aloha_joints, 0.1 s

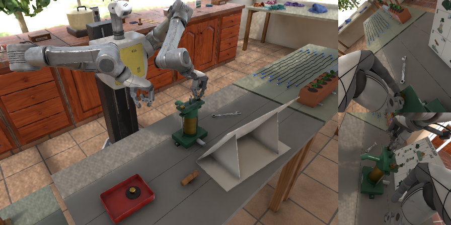R joints 106 82 -86 114 119 -53 -8, 596 -226 265, 0 0 -100, 51 86 0, 11, tips 15 31 134, 16 70 135, 7 47 80, -11 43 71. L joints 128 21 -116 79 121 -96 149, 659 38 225, -1 1 -100, -5 -100 -1, 2, tips 16 -37 134, 17 -62 135, 7 -47 79, -11 -44 70. Torso joints 596. Base. Camera 1269 -652 765, -63 53 -57, 65 76 -3
[2.233, 0.368, -2.031, 1.373, 2.120, -1.678, 2.606, 0.02, 0.016, -0.037, 0.134, 0.017, -0.062, 0.135, 0.007, -0.047, 0.079, -0.011, -0.044, 0.070, 1.858, 1.423, -1.509, 1.990, 2.084, -0.934, -0.138, 0.10, 0.015, 0.031, 0.134, 0.016, 0.070, 0.135, 0.007, 0.047, 0.080, -0.011, 0.043, 0.071, 0.596, 0.000, 0.000, 0.000]

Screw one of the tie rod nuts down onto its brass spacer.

[2.274, 0.483, -2.022, 1.627, 1.902, -1.477, 2.399, 0.00, 0.017, -0.049, 0.130, 0.019, -0.049, 0.131, 0.007, -0.047, 0.075, -0.011, -0.044, 0.067, 1.861, 1.423, -1.507, 1.988, 2.087, -0.938, -0.138, 0.11, 0.015, 0.031, 0.134, 0.016, 0.070, 0.135, 0.007, 0.047, 0.081, -0.011, 0.043, 0.071, 0.594, 0.000, 0.000, 0.000]
